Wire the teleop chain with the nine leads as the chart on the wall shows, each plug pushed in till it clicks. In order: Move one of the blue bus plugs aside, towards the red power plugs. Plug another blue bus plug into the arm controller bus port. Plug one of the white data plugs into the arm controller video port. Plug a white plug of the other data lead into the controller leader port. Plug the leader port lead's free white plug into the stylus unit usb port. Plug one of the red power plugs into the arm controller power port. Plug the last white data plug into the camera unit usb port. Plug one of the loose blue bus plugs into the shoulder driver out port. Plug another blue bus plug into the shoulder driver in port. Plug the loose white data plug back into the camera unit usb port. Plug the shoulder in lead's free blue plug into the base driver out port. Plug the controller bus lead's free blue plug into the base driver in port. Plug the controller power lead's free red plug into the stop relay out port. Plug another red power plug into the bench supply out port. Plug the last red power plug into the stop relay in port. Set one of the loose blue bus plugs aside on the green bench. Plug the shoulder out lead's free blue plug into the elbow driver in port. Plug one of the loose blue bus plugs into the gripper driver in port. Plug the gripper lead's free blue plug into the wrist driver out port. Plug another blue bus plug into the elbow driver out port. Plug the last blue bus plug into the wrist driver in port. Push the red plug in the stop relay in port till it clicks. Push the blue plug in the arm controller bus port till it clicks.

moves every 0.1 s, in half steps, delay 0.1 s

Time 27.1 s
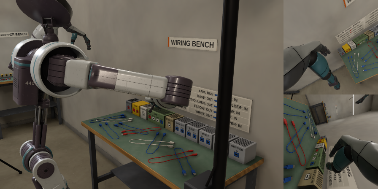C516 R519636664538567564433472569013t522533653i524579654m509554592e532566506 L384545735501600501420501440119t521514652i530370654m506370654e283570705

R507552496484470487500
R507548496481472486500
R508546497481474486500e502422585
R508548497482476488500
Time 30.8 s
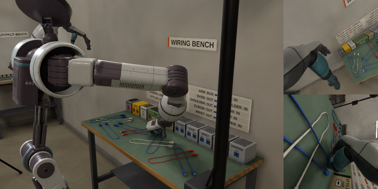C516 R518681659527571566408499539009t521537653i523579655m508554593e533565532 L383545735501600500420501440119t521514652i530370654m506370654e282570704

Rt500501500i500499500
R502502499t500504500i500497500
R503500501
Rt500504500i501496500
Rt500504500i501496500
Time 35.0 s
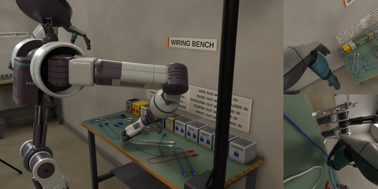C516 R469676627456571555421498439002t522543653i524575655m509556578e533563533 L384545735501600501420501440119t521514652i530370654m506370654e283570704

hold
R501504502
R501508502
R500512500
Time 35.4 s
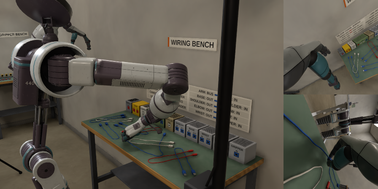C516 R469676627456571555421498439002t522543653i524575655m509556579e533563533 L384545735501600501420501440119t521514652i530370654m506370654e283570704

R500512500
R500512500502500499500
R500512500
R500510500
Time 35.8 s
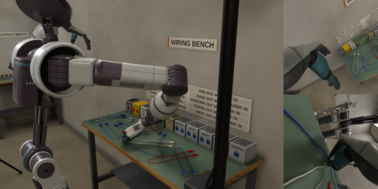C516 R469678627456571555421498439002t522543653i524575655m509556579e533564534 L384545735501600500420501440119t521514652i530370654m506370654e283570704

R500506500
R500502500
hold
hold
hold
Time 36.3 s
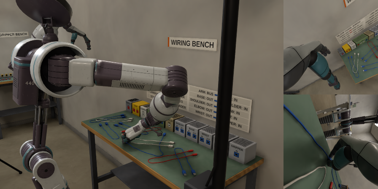C516 R469680627456571555421498439002t522543653i524575655m509556579e533565534 L383545735501600501420501440119t521514652i530370654m506370654e283570704

Rt500502499i500497499
Rt500501500i500499500
Rt500499500i500501500
Ri500501500
Rt500499500i500501500
Rt500499500i500501500
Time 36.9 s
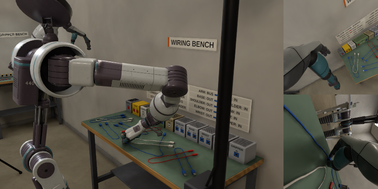C516 R469680627456571555421498439004t522541653i524576655m509556579e533565534 L384545735501600500420501440119t521514652i530370654m506370654e283570704

Rt500495500i499505500m500500501
Rt500494500i499505500m500500502
Rm500497506
Rt500497500m500499510
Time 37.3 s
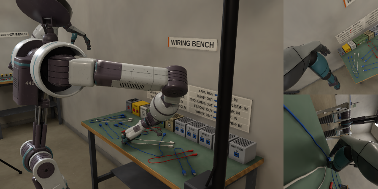C516 R469680627456571555421498439010t522537653i523580655m509556580e533565534 L384545735501600500420501440119t521514652i530370654m506370654e283570704

Ri500501500m500499508
Rm500501506
R500492500
R499478498m500500503
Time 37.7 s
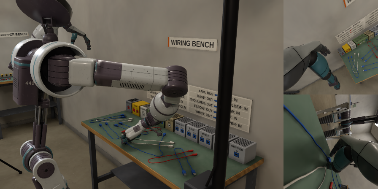C516 R469680627456571555421498439013t522534653i523582655m509554590e533565534 L384545735501600500420501440119t521514652i530370654m506370654e283570704

R499462498
R497454499
R498448501
R498446501
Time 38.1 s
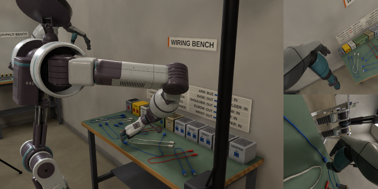C516 R469673627456571556421499439013t522534653i523582655m509554593e533561532 L384545735501600500420501440119t521514652i530370654m506370654e283570704

R501452502
R500464500
R500478500
hold
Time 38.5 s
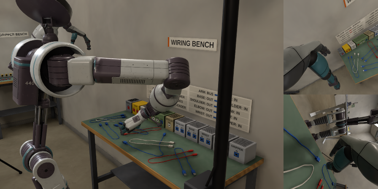C516 R469664627456571556421499439013t522534653i523582655m509554593e534555529 L383545735501600500420501440119t521514652i530370654m506370654e283570704

hold
R500500500
hold
R498498511500498500500e500494517
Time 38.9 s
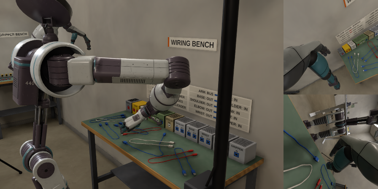C516 R469662627456571555421498439013t522534653i523582655m509554593e534555529 L384545735501600500420501440119t521514652i530370654m506370654e283570704

R495496532
R493494561500494500500
R490492584500492500500
R485490607500492500500
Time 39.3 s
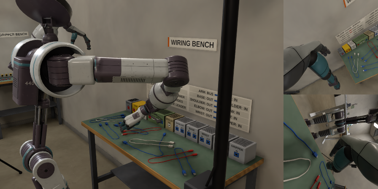C516 R468661635454571554423498437013t522534653i523582655m509554593e534554535 L384545734501600501420501440119t521514652i530370654m506370654e283570704

R485490624500490500500e475510621
R483494632500490500500e466512632
R482494638500490500500e457518633
R479500637499490498500
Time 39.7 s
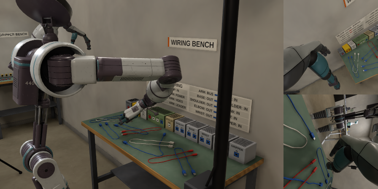C516 R464660660450571550427497431013t522534653i523582655m509554593e529557559 L384545735501600501420501440119t521514652i530370654m506370654e282570704

R481502639501490497500
R483506635502490499500
R483510632502490499500
R483512621502492499500
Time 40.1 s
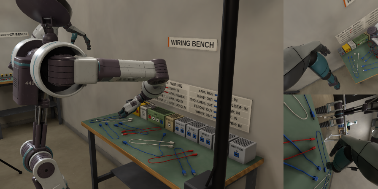C516 R460660687445571545434497425013t522534653i523582655m509554593e516564586 L384545735500600501420501440119t521514652i530370654m506370654e282570704

R484510605502494496500
R489512580502496496500
R494508555e448540545
R499506530502500499500e470534520
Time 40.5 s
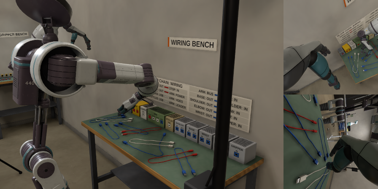C516 R456662707443571542438497422013t522534653i523582655m509554593e498572606 L383545735501600501420501440119t521514652i530370654m506370654e282570704

R502504511e492518506
Re502502499
hold
R500500500500500500500
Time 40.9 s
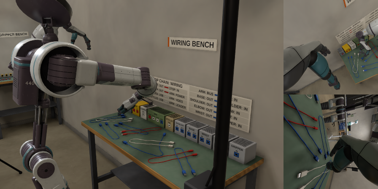C516 R456663709444571543438498422013t522534653i523582655m509554593e494577609 L384545735501600501420501440119t521514652i530370654m506370654e283570704

hold
hold
R502520499e496520498
R502540496500498500500e487542499
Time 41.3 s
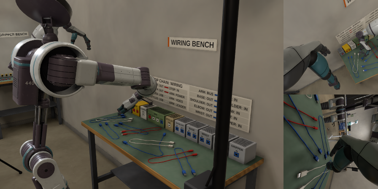C516 R456663709444571543438498422013t522534653i523582655m509554593e494577609 L383545735501600500420501440119t521514652i530370654m506370654e282570704

R500554493e480556499
R502548499e477550499
R502540499501500497500e476544500
R497538499e478540500
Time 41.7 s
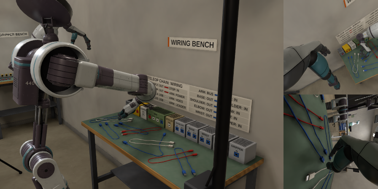C516 R456672709443570542439498421013t522534653i523582655m509554593e490586609 L384545735501600501420501440119t521514652i530370654m506370654e283570705

R497520499e490522500
hold
hold
hold
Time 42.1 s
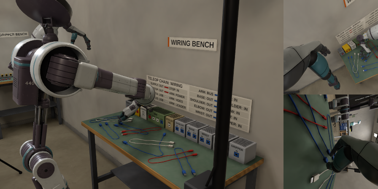C516 R456676709444571542439498421013t522534653i523582655m509554593e488591609 L383545735501600501420501440119t521514652i530370654m506370654e283570704

hold
R500502500
hold
R499502498
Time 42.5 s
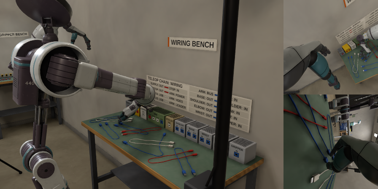C516 R456676708444571542439498421013t522534653i523582655m509554593e488591609 L383545735501600501420501440119t521514652i530370654m506370654e283570704

hold
hold
hold
R500506500t500499500
R497512502500502500500t500503500i500496499m500500499
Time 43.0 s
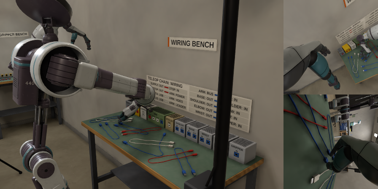C516 R456676708444571542439498421013t522534653i523582655m509554593e488591608 L384545735501600501420501440119t521514652i530370654m506370654e283570704

R495518503t500500501i500499500m500501500
R497516502500502500500t500501500i500499500
R498514501500502500500t500504499i501495499m500500499
R502514499t500501500i499500500m500500501
